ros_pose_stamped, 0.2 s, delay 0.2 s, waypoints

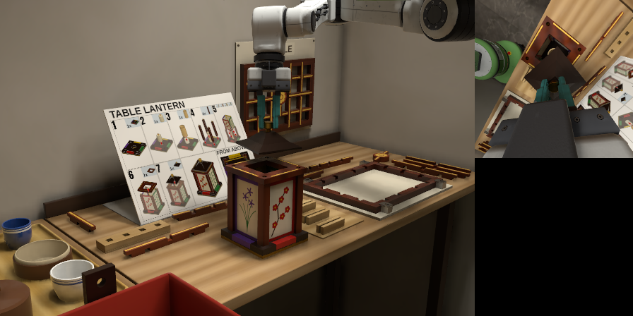R 638 258 258, -14 21 -97, 84 54 -1, 21. Base. Camera 10 1236 511, 57 -78 -28, -81 -59 0
pose: {position: {x: 0.6381, y: 0.2582, z: 0.2583}, orientation: {x: -0.477, y: -0.870, z: -0.058, w: 0.113}}
gripper: {position: 0.0207}
base: {forward: 0.0000, left: 0.0000, turn_left: 0.000}

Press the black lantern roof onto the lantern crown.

pose: {position: {x: 0.6096, y: 0.3141, z: 0.2443}, orientation: {x: -0.371, y: -0.920, z: -0.046, w: 0.118}}
gripper: {position: 0.0001}
base: {forward: 0.0000, left: -0.0003, turn_left: 0.000}
